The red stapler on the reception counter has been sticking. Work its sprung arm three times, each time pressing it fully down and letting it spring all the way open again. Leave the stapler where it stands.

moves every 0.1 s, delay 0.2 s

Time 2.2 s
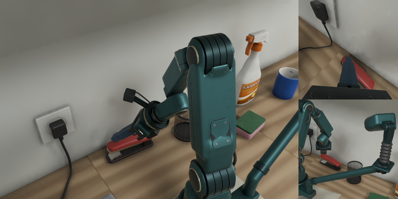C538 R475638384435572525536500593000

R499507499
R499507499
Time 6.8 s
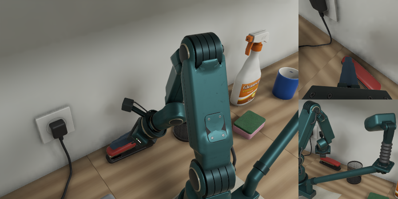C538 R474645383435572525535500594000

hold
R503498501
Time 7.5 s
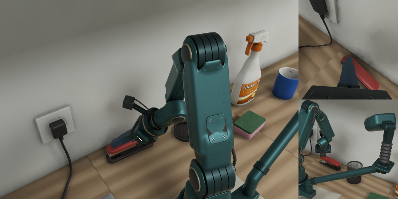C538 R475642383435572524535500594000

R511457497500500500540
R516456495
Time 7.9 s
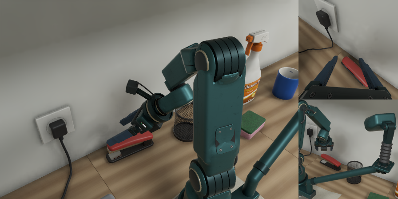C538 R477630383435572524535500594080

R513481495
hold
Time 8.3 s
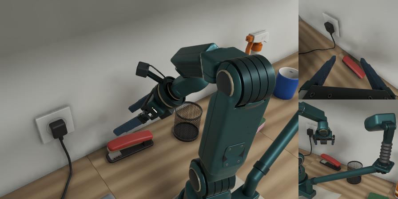C538 R484618381435572525536500593080

hold
hold
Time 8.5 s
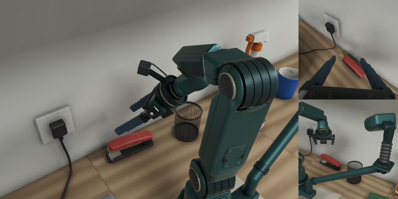C538 R484618381435572525536500593080

hold
hold
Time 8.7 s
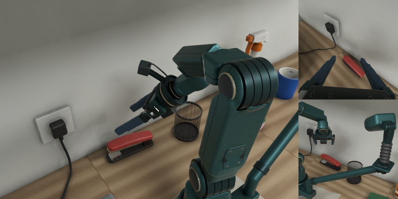C538 R484618381435572525536500593080

hold
hold
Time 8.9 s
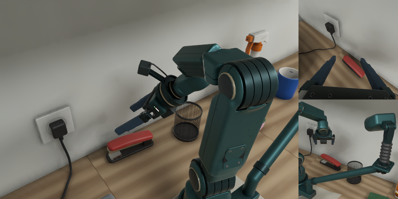C538 R484618381435572525536500593080

hold
hold
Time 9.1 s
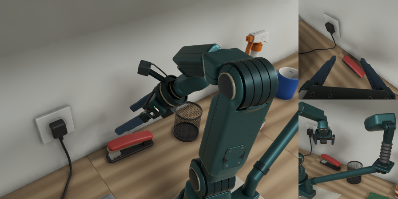C538 R484618381435572525536500593080

hold
hold
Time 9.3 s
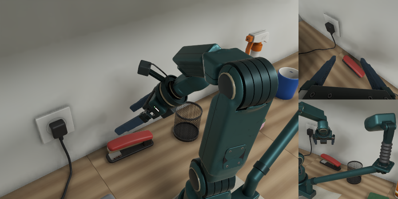C538 R484618381435572525536500593080

done
